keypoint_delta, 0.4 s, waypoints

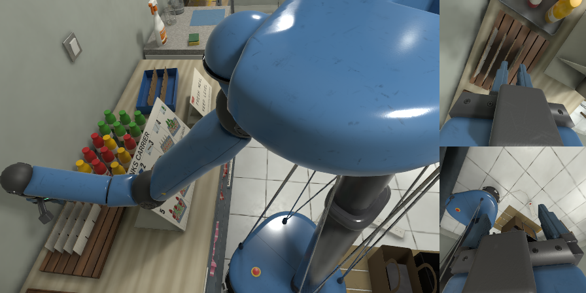R 379 833 1045, 0 100 0, 73 0 68, 94. L -547 758 456, -6 95 30, 98 0 20, 21. Base. Camera 1761, -5 76 65, 100 7 0

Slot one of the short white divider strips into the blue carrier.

R500499499500501500500501500 L511527484508499496507499505 B500500500
